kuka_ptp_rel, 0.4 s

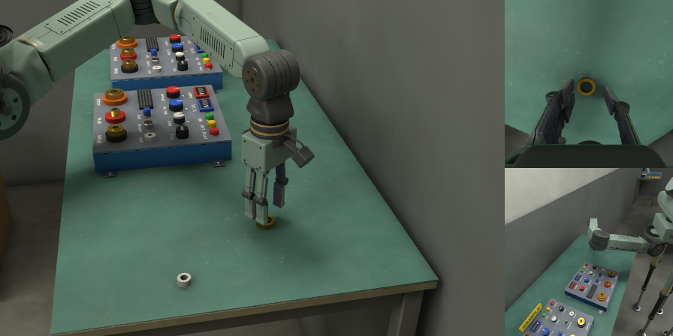R joints -25 107 94 111 76 80 -13, 623 -236 42, 0 0 -100, 95 31 0, 48. Torso joints 619. Base. Camera 148 -992 664, 43 74 -52, 87 -50 1

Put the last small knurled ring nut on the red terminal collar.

PTP_REL {A1 0.32, A2 -1.09, A3 1.78, A4 0.61, A5 1.76, A6 -1.37, A7 -0.73}
